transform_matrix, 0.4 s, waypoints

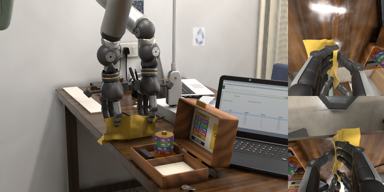R 439 -25 80, 8 2 -100, -10 99 2, 0, tips 0 -8 144, 23 7 146, 0 9 146, -23 8 146. L 566 -13 77, -6 -18 -98, 9 -98 18, 0, tips 0 8 145, 23 -2 146, 0 -8 148, -23 -2 146. Base. Camera 113 -1430 529, 28 93 -24, 96 -29 0
right matrix: -0.991 -0.103 0.082 0.439 -0.101 0.995 0.024 -0.025 -0.085 0.016 -0.996 0.080; gripper: 0.000; thumb: 0.000 -0.008 0.144; index: 0.023 0.007 0.146; middle: 0.000 0.009 0.146; ring: -0.023 0.008 0.146
left matrix: 0.994 0.091 -0.056 0.566 0.079 -0.980 -0.182 -0.013 -0.071 0.176 -0.982 0.077; gripper: 0.000; thumb: 0.000 0.008 0.145; index: 0.023 -0.002 0.146; middle: 0.000 -0.008 0.148; ring: -0.023 -0.002 0.146
base: 0.000 0.000 0.000

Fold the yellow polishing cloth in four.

right matrix: -0.989 -0.102 0.106 0.436 -0.113 0.988 -0.103 0.004 -0.094 -0.114 -0.989 0.071; thumb: 0.000 -0.007 0.143; index: 0.023 0.006 0.146; middle: 0.000 0.007 0.146; ring: -0.023 0.009 0.146
left matrix: 0.995 0.090 -0.051 0.562 0.071 -0.952 -0.296 0.018 -0.075 0.291 -0.954 0.070; thumb: 0.000 0.003 0.143; middle: 0.000 -0.002 0.146
